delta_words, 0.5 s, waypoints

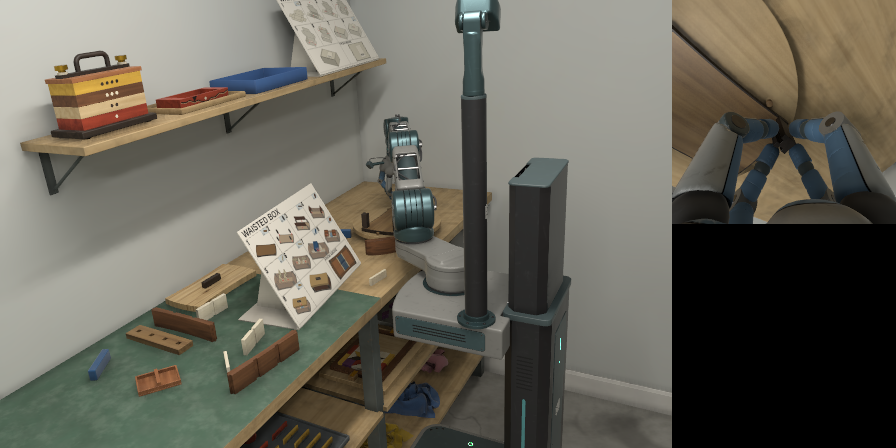R 157 722 2207, -3 98 19, 51 -15 85, 26, tips 0 -22 157, 22 0 157, 0 22 157, -22 0 157. Base. Camera 817, -3 35 94, 100 9 0

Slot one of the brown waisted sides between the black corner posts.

R left 67 up 36 near 44 tipnear 1 ccw 4 open 14t500493500i507500501m500507500r493500501 B500500500
